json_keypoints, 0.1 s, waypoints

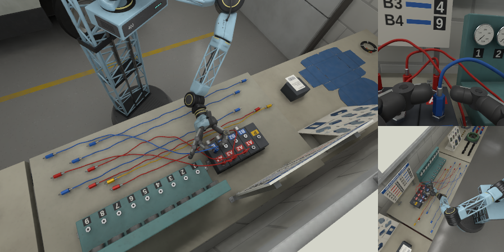R 792 -253 115, 81 -58 -1, -58 -81 1, 23, tips 0 -24 158, 30 122 159, 0 22 160, -30 125 157. Base. Camera 796 -588 907, -19 40 -89, 84 54 6
{"arm": {"points": [694.0, -183.3, 116.0, 803.9, -235.7, 114.8, 779.2, -270.4, 115.0], "thumb": [0.0, -23.7, 157.7], "index": [30.3, 122.4, 158.7], "middle": [0.0, 22.2, 159.8], "ring": [-30.3, 125.1, 156.6]}, "base": [0.0, 0.0, 0.000]}

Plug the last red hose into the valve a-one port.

{"arm": {"points": [694.0, -183.6, 115.1, 804.2, -235.7, 114.8, 779.4, -270.5, 114.9], "thumb": [0.0, -23.8, 157.6], "index": [30.3, 124.4, 156.4], "middle": [0.0, 22.0, 159.6], "ring": [-30.3, 124.7, 156.5]}, "base": [-0.1, 0.0, -0.001]}
